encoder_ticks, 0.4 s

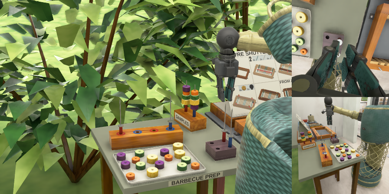R joints 108 40 93 111 108 98 -101, 648 -92 237, 0 0 -100, -13 -99 0, 17. Torso joints 568. Camera -918 761 891, 89 -30 -35, -32 -95 -1
3279,2508,3101,3307,3279,3166,902,17,568

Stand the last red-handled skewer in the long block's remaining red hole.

3274,2508,3096,3310,3275,3160,908,17,568
